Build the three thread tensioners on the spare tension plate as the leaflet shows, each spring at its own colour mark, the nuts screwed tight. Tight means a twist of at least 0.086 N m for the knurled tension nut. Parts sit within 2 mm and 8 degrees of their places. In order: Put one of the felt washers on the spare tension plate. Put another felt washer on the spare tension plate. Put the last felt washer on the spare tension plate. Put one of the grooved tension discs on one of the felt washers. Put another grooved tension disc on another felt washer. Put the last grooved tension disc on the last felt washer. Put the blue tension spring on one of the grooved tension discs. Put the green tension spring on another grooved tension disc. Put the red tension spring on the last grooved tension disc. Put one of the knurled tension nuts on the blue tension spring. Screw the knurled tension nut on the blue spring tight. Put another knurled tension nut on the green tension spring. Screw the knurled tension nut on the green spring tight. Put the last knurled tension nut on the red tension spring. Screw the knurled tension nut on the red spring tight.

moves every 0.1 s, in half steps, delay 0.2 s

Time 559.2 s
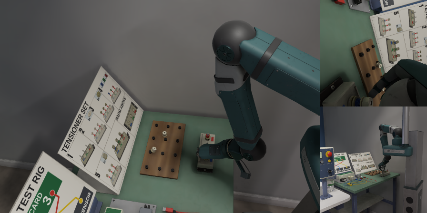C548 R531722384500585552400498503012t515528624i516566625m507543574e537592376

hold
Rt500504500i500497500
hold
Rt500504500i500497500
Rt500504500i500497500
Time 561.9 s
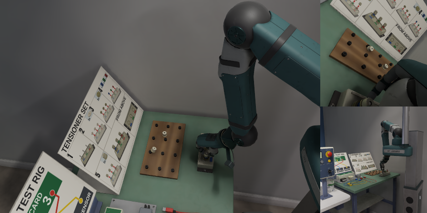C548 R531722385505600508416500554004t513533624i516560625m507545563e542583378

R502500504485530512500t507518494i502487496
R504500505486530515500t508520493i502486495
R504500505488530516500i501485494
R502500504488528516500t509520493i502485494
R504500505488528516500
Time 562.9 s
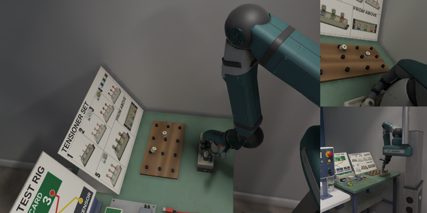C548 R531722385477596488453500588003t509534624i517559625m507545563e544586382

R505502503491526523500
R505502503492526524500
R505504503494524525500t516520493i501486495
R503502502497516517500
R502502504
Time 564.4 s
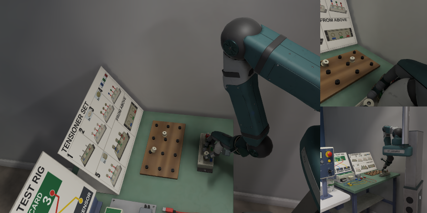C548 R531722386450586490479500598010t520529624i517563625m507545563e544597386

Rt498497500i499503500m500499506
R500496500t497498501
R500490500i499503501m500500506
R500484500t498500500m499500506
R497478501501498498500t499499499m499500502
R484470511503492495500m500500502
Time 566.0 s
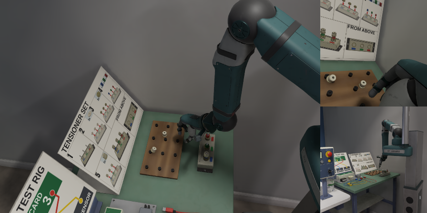C548 R508717402475597494446492584016t515525624i516568626m506543574e544581379

R450526535511480486500
R465524526508486491500
R478520517506490494500
R489512507
hold
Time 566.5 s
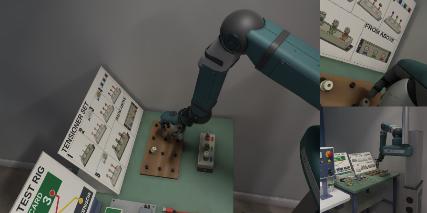C548 R495723413489599501430492570016t515525624i516568626m506543574e541589380

hold
hold
R496506514500502500500
R492512528500504500500
R492522532
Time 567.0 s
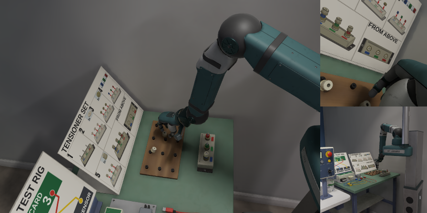C548 R493725414490599502428491569016t515525624i516568626m506543574e540591380

R494530529500504500500
R496534518
R497532508
R501524503
R502516501
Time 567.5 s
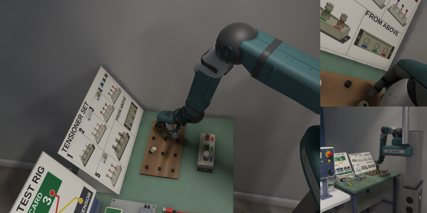C548 R491732420490599502430492571016t515525624i516568626m506543574e541598383

R500508500
hold
hold
Rt500505500i500494500
hold
Rt500505500i500494500
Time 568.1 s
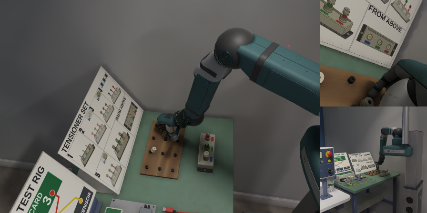C548 R491735420490599502430492571016t515525624i516568626m506543574e540602383

Rt500504500i500494500
Rt499504500i500494500
Rt499500500i500498499
Rt501504499i501495498
R500502500t501508498i501491497m500500497
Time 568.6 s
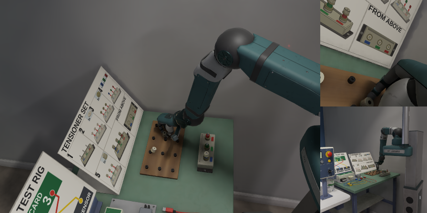C548 R491735420490599502430491571006t515531625i516560626m506544574e540602383

Rt502511497i502490497
Rm500500497
Rt501512497i501490497m500500497
Rt501511497m500500497
Ri501489497m500500497
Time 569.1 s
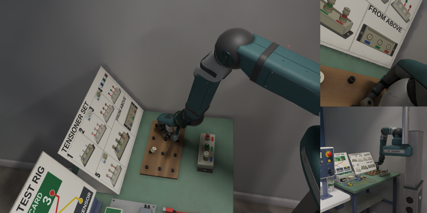C548 R491735420490599502430492571005t515531624i516559625m506544571e540602383

R500498500
R503486499m500500497
R507470497
R515454491m500500497
R528444485500502500500
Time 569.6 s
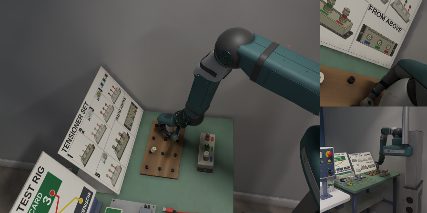C548 R491734420490599502430492571005t515532624i516559626m506544567e540601383

R546442475m500501497
R562444465500504500500
R573450458500504500500
R580460455500506500500
R585470454498506499500
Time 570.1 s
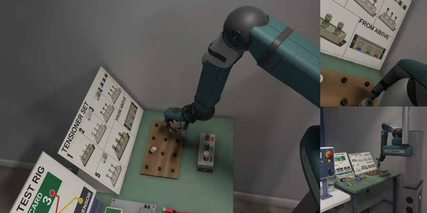C548 R501721415490599503431491572005t515532624i516559626m506545563e544585382

R586480452498506499500
R583490453498506499500
R576500458500506500500
R563510466500506500500
R549518474
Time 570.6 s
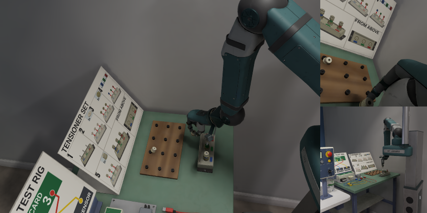C548 R522713403490599503435491575005t515532624i516559626m506545563e550575381

R529520483498502499500
R514518492
R506512499
R502504501500500500500
hold
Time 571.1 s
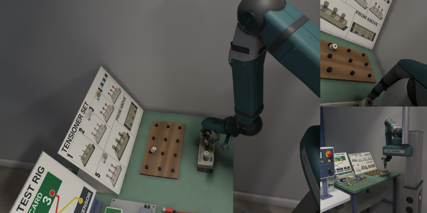C548 R533717397490599503438491578005t515532624i516559626m506545563e551580385

hold
R500504500
R500508500
R500508500
R500508500
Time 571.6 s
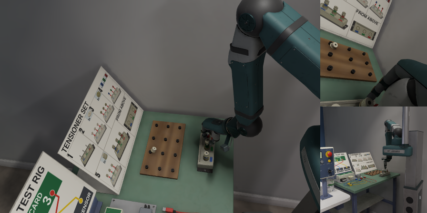C548 R533718397490599503438491578005t515532624i516559626m506545563e550581385

R500510500
R500510500
R500508500
hold
R500504500
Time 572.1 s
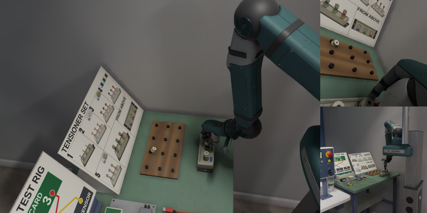C548 R533720397490599503438491578005t515532624i516559626m506545563e550583386

R500504500
R500504500
hold
hold
Rt501505498i501495498
Rt499500500i500499500
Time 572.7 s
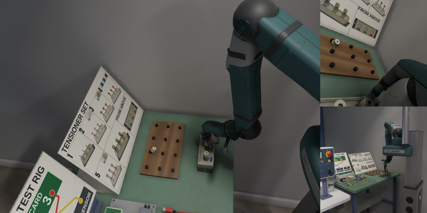C548 R533721397490599503438491578006t515531624i516559626m506545563e549585386

Rt500498500i500502500
Rt500496500i499504500
Rt500494500i499508499m500500502
Rt500496500m500497504
Rt500501500i500503500m500500505
Rt500502500m500498505
Rm500500507
hold
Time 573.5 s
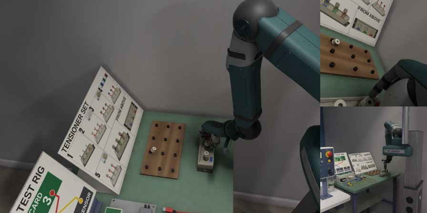C548 R533721397490599503438491578014t515526624i515567625m506543566e549585386

R500500500502494497500m500501504
R497502501505486489500
R497502501506480483500i500499500
R497504498507476481500
R495502508507476481500
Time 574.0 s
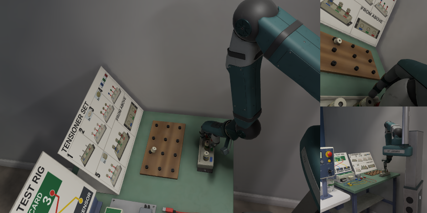C548 R533722397493600505434492575013t515527624i515567626m507543574e549584386

R489502526506480483500
R487500525506484487500
R490500505501490494500
R489500488501494498500t501504500
R487500483500494500500t502505500
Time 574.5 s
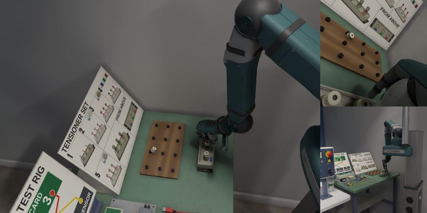C548 R532722401507599510420499561015t514524625i515566626m507543574e550582385

R484498483500494500500t505506499
R479498485500494500500t508508499
R493500481t509510498
R524500473t507513498
R541500476499504502500t503511498
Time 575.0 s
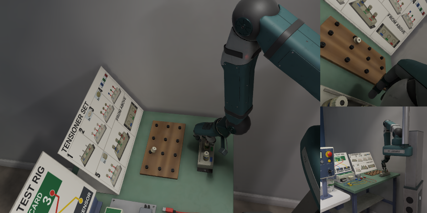C548 R529722397508599511417501555020t512520625i515566626m507543574e547581382

R531500496499506502500t499501500
R516500512500508500500t497497501
R514502518500506500500t497495501i500496499
R520502517500508500500i500495498
R523500512500508500500i500494498
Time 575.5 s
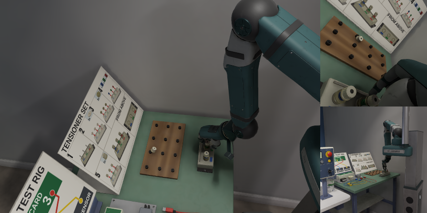C548 R534722395507599511418500558011t517531624i515570626m507544574e548582384

R506500518
R472500530500500500500i500495499
R457500527500496500500i500498500
R469498504500494500500i500501501
R485498486500494500500i500502501
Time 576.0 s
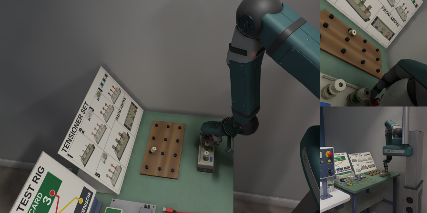C548 R535722400508599511421499561011t515528624i515564625m507544574e550582386

R488500481500494500500t502503500
R484500483500494500500t505504500
R479500485500494500500t508506499
R493500481t510509499
R525500471t509513498
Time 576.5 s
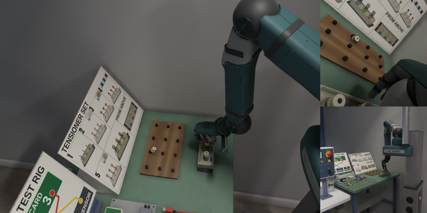C548 R530722398508599511418500557018t509521625i515566625m507544574e548582383

R541500476500504500500t504511498
R531500496500506500500t499502500
R516500512500506500500t497497501
R514500516498506499500
R518500516498508499500t498497500i500495499
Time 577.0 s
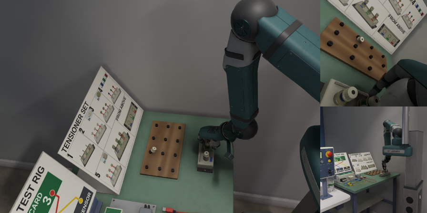C548 R534722394507599511418500557009t519532624i515569626m507544574e547582383

R524500515500508500500i500494499
R507500519i500493499
R472500530500500500500i500494499
R457500527500496500500i500499499
R471500505500494500500i500502500
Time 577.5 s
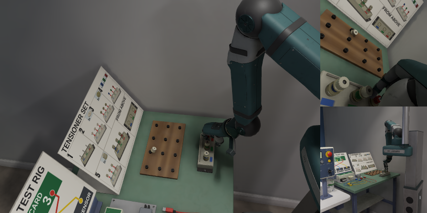C548 R537722398508599511421500561012t515528624i515565625m507544574e551582386

R485500486500494500500
R488500481500494500500t502502500
R483500482500494500500t505504500
R478500486500494500500
R493500481t508509499
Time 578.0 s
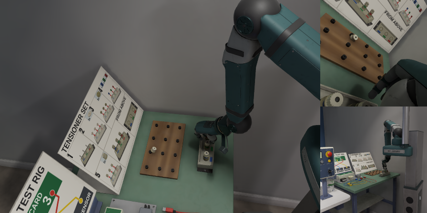C548 R531722399508599511418500558016t510523624i515565625m507544574e548582384

R525498471t507513498
R541500476500504500500t504511498
R531500496500506500500t500502500
R516500512500506500500t498497501
R516502517500506500500t497496501
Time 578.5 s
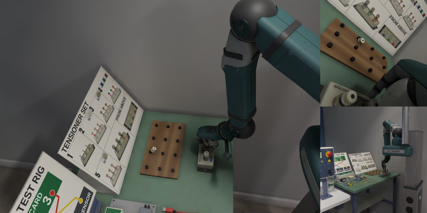C548 R533722394508599511417500556008t518531624i515566625m507544574e547582383

R520502517500508500500i500495499
R525500513500508500500i500494499
R519500507i500494499
R510500504i500494499
Ri500498500
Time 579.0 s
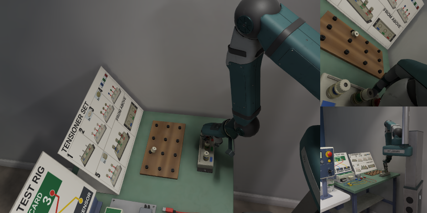C548 R537722397508599511421500561013t515528625i515568626m507544574e550582386

Ri500501500
hold
R486500510i500502500
R460500527500498500500
R454500525500496500500
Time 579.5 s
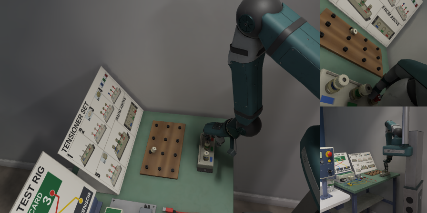C548 R539722398508599511421500561011t515528625i515565625m507544574e551582387

R469498504500494500500
R485498486500494500500
R488500481500494500500
R486500482500494500500t505504499
R479500485500494500500t508506499
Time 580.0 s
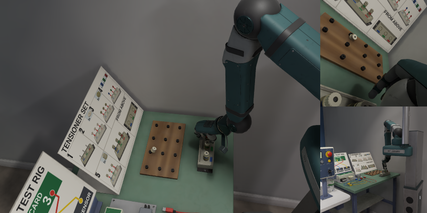C548 R531722400508599511418500558015t510524625i515565625m507544574e549582384

R493498481t509509499
R525498471t508513498
R542500474500504500500t504511498
R531502496500506500500t500502500
R516500512500506500500t497498501
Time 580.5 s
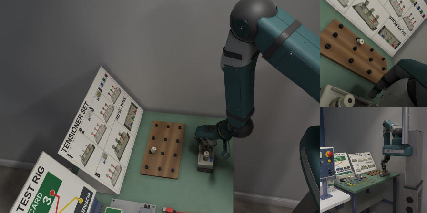C548 R532722394508599512417500555010t518530624i515565625m507544574e547582382

R514502518498508499500t497496501
R520502517498508499500t498497500i500495499
R525500513500508500500i500494499
R506500518i500494499
R472500530500500500500t499500500i500494499
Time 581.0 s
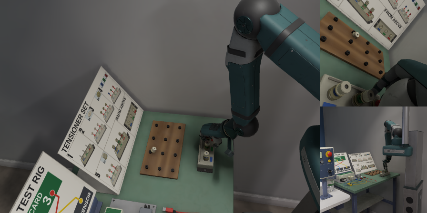C548 R537722397508599511420500560013t516528624i515569626m507544574e549582385

R457500527500496500500i500499500
R471498505500494500500i500501500
R484498488500494500500
R488500481500494500500i500501500
R483500482500494500500t505503500
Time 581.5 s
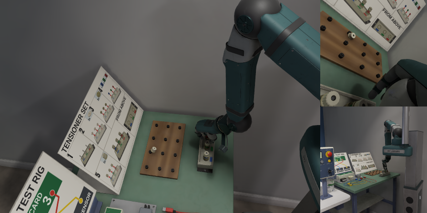C548 R532722401508599511419500559013t512526624i515564625m507544574e550581385

R479500485500494500500t508505500
R493498481t509509500
R525500471t508513499
R541500476500504500500t504511498
R531500496500506500500t500502499
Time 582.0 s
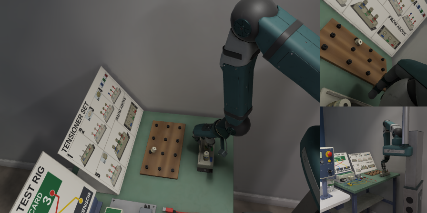C548 R530722396507599511417500555014t517526625i515565625m507544574e547581382

R516500512500506500500t497497500
R516502517500506500500
R520502517500506500500
R525500513500508500500i500494499
R506500518t499499500
